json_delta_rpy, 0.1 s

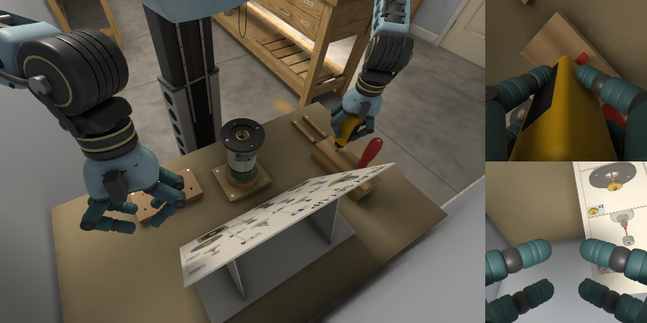R 433 -412 1095, 27 -13 -95, 44 90 0, 18, tips 19 -17 109, 19 17 109, -19 17 109, -19 -18 109. L 486 115 975, 0 0 -100, 83 56 0, 15, tips 20 14 129, 19 -17 130, -19 -19 130, -19 17 130. Base. Camera 631 -408 1442, -43 42 -80, 67 74 2

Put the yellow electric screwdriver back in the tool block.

{"right": {"position": {"x": -10.6, "y": 3.9, "z": -10.0}, "rotation": {"roll": 0.2, "pitch": 0.7, "yaw": 0.0}}, "left": {"position": {"x": -0.1, "y": -0.5, "z": -1.5}, "grip": 0.01, "thumb": {"thumb_x": 0.5, "thumb_y": 6.5, "thumb_z": 6.5}, "index": {"index_x": 0.0, "index_y": -8.1, "index_z": 12.0}, "middle": {"middle_x": -1.0, "middle_y": -8.1, "middle_z": 12.0}, "ring": {"ring_x": -1.0, "ring_y": 7.9, "ring_z": 13.9}}}
